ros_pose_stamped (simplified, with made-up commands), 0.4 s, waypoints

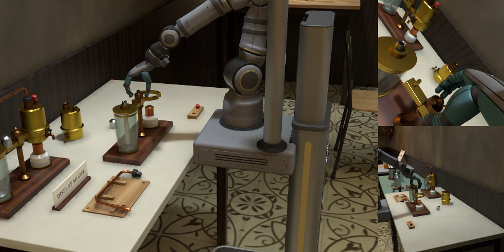R 396 59 175, 2 3 -100, 98 22 3, 38, tips 13 14 104, 20 64 106, 5 65 106. Base. Camera -230 1491 733, 28 -87 -40, -96 -29 -3
pose: {position: {x: 0.3955, y: 0.0585, z: 0.1746}, orientation: {x: -0.625, y: -0.780, z: -0.020, w: 0.002}}
gripper: {position: 0.0381}
thumb: {thumb_x: 0.0128, thumb_y: 0.0138, thumb_z: 0.1044}
index: {index_x: 0.0201, index_y: 0.0645, index_z: 0.1058}
middle: {middle_x: 0.0049, middle_y: 0.0646, middle_z: 0.1056}
base: {forward: 0.0000, left: 0.0000, turn_left: 0.000}

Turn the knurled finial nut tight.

pose: {position: {x: 0.3961, y: 0.0572, z: 0.1748}, orientation: {x: -0.404, y: -0.915, z: -0.019, w: 0.007}}
gripper: {position: 0.0384}
thumb: {thumb_x: 0.0133, thumb_y: 0.0133, thumb_z: 0.1043}
index: {index_x: 0.0201, index_y: 0.0646, index_z: 0.1058}
middle: {middle_x: 0.0049, middle_y: 0.0649, middle_z: 0.1057}
base: {forward: -0.0001, left: -0.0001, turn_left: 0.000}
